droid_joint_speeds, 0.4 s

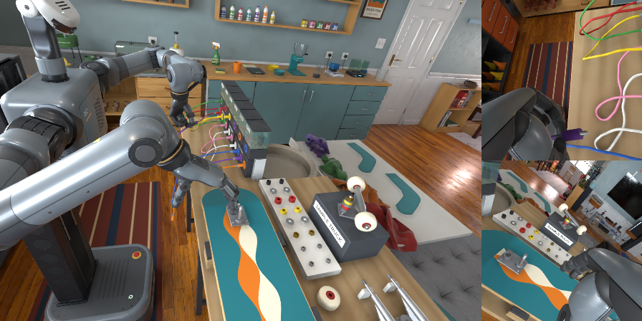R joints -22 85 49 106 -91 82 -172, 445 -420 1175, 0 -1 -100, 100 0 0, 96, tips 17 -13 122, 29 106 123, 6 107 125, -18 107 121. L joints 83 65 -65 115 -83 99 21, 440 93 1083, 44 -35 -83, 53 -64 55, 0, tips 16 -35 107, 24 -52 109, 6 -45 64, -14 -42 57. Torso joints 664. Base. Camera 394 -825 1570, 24 79 -56, 97 -21 12

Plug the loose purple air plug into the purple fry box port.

[0.00, 0.00, 0.00, 0.00, 0.00, 0.00, 0.01, 0.00, 0.000, 0.000, 0.000, 0.000, 0.000, 0.000, 0.000, 0.000, 0.000, 0.000, 0.000, 0.000, 0.55, -0.09, -0.59, -0.13, -0.37, 0.12, -0.13, 1.00, 0.000, 0.000, 0.000, 0.000, 0.000, 0.000, 0.000, 0.000, 0.000, 0.000, 0.000, 0.000, 0.002, 0.000, 0.000, 0.000]
